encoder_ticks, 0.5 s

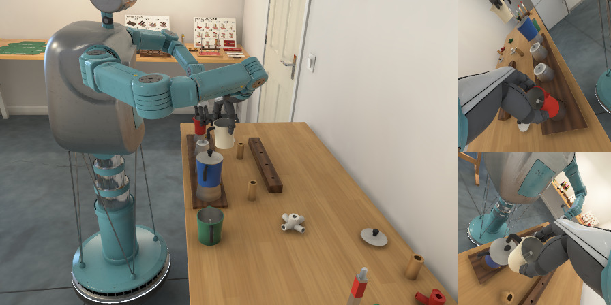R joints 97 61 -84 86 127 -95 -86, 432 -306 1083, 0 0 -100, -43 90 0, 64, tips 15 10 125, 21 92 127, 4 85 125. L joints 83 55 -102 119 77 -38 -8, 388 130 911, -1 0 -100, -30 95 0, 48, tips 15 -13 124, 21 -76 125, 3 -77 125. Torso joints 341. Base. Camera 281 -1303 1532, 15 87 -48, 99 -14 5
3150,2737,1087,3031,3495,970,1074,64,15,10,125,21,92,127,4,85,125,2987,2669,892,3402,2924,1616,1961,48,15,-13,124,21,-76,125,3,-77,125,341,0,0,2048

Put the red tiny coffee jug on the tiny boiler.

3151,2736,1087,3030,3495,969,1074,49,14,18,125,21,93,127,4,77,124,2990,2517,929,3149,3368,1316,1133,34,18,-41,118,21,-59,121,4,-68,122,341,0,0,2048
